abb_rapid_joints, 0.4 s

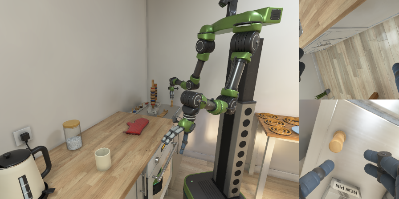R joints 76 14 81 -13 -58 -157, 190 -749 982, 1 1 -100, 9 100 1, 44, tips 0 -31 145, 12 30 147, -12 30 147. L joints 26 14 98 0 -110 0, 583 463 1095, 61 29 -74, -66 -32 -68, 126, tips 0 75 145, 12 -74 147, -12 -74 147. Torso joints 825. Base. Camera 816 1083 1513, -18 -94 -28, -98 19 -1
T_ROB_R: MoveAbsJ [76.4,14.1,81.2,-13.4,-57.8,-157.5], vmax, fine, tool0;
T_ROB_R: g_MoveTo 43.5;
T_ROB_R: Set_thumb [0.0,-30.7,145.4];
T_ROB_R: Set_index [11.5,29.8,146.7];
T_ROB_R: Set_middle [-11.5,30.0,146.6];
T_ROB_L: MoveAbsJ [26.0,13.9,98.5,0.2,-109.8,-0.1], vmax, fine, tool0;
T_ROB_L: g_MoveTo 126.1;
T_ROB_L: Set_thumb [0.0,75.2,145.4];
T_ROB_L: Set_index [11.5,-74.1,146.5];
T_ROB_L: Set_middle [-11.5,-74.1,146.5];
Set_torso [825.3];
Set_base [0.0,0.0,0.0];

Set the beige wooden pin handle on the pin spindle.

T_ROB_R: MoveAbsJ [77.6,16.6,75.0,-15.5,-54.1,-155.5], vmax, fine, tool0;
T_ROB_R: g_MoveTo 43.2;
T_ROB_R: Set_thumb [0.0,-30.6,145.3];
T_ROB_R: Set_index [11.5,29.7,146.7];
T_ROB_R: Set_middle [-11.5,29.9,146.5];
